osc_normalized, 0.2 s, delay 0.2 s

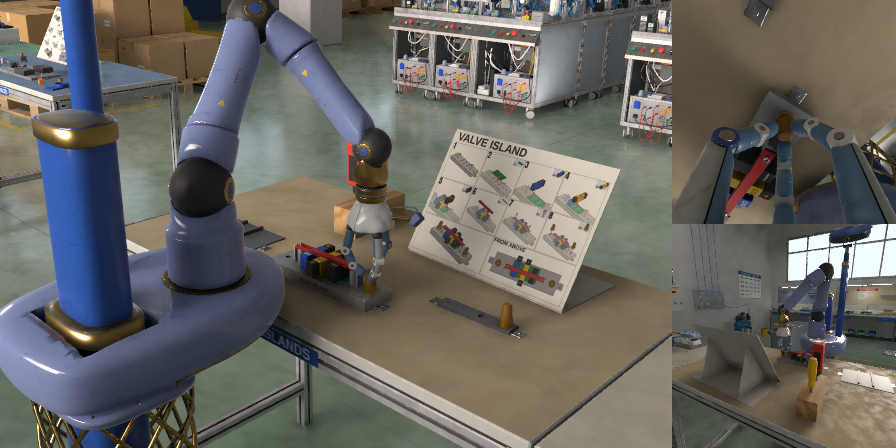R 354 -133 71, 1 0 -100, -100 -5 -1, 18, tips 0 -16 146, 16 9 147, -14 9 145. Base. Camera -696 -1105 716, 65 67 -36, 71 -70 0

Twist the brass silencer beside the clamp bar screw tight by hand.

[0.000, 0.000, 0.022, 0.000, 0.000, 0.285, 0.75, 0.000, 0.000, 0.000, 0.000, 0.000, 0.000, 0.000, 0.000, 0.000, 0.000, 0.000, 0.000]
